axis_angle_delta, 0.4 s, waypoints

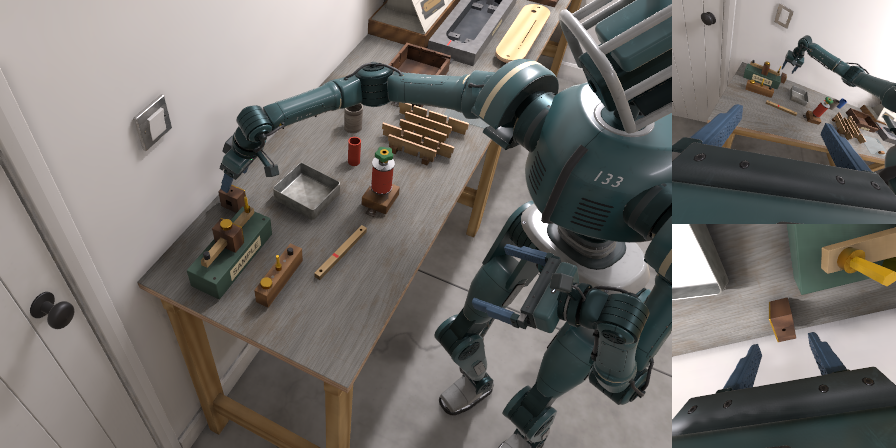R 518 -600 106, 18 -32 -93, 89 45 1, 66. L 343 52 295, 27 -91 -31, -92 -34 20, 110. Base. Camera 932 402 1149, -38 -54 -75, -82 58 1

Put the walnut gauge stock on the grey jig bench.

right position: 0.5 -0.9 -6.0; rotation: -0.53 0.50 -0.69 0.7
left position: 0.0 0.0 0.0
base: 0.0 0.0 0.0
